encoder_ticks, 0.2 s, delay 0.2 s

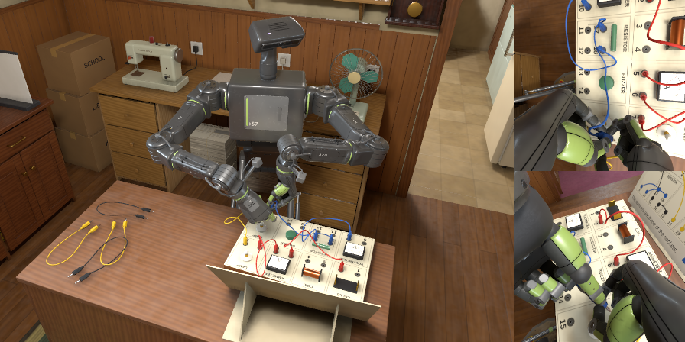R joints 78 25 -79 84 103 -67 28, 447 31 920, -62 24 -74, 67 65 -35, 0, tips 18 36 105, 18 57 108, 6 45 63, -11 43 56, -22 41 51. L joints 83 29 -75 103 90 -97 -173, 451 43 947, 21 -62 -75, 36 -67 65, 0, tips 15 -35 124, 16 -56 126, 7 -43 65, -10 -41 57, -21 -41 52. Torso joints 378. Base. Camera 1494 65 1827, -81 -6 -58, -8 100 1
2932,2328,1146,3006,3223,1285,2369,0,18,36,105,18,57,108,6,45,63,-11,43,56,-22,41,51,2989,2379,1189,3218,3074,939,85,0,15,-35,124,16,-56,126,7,-43,65,-10,-41,57,-21,-41,52,378,0,0,2048

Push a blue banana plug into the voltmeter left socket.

2932,2328,1145,3006,3223,1285,2369,3,18,33,105,18,61,108,6,45,63,-11,43,55,-21,41,52,2989,2378,1189,3218,3074,940,85,0,17,-57,115,21,-32,115,7,-44,63,-11,-42,56,-21,-41,52,378,0,0,2048
